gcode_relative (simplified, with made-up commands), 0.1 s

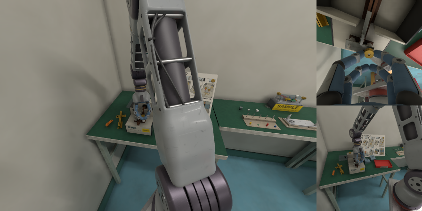R 662 -218 927, -22 19 -96, -63 -78 -1, 18, tips 18 -17 147, 18 17 147, -18 6 143, -18 -7 143. Base. Head -50 37. Camera 270 123 1388, 51 -62 -60, -77 -64 0

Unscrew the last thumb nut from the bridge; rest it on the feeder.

G91 G1 X-0.8 Y-3.5 Z0.1 A0.0 B0.0 C12.6 S3.3
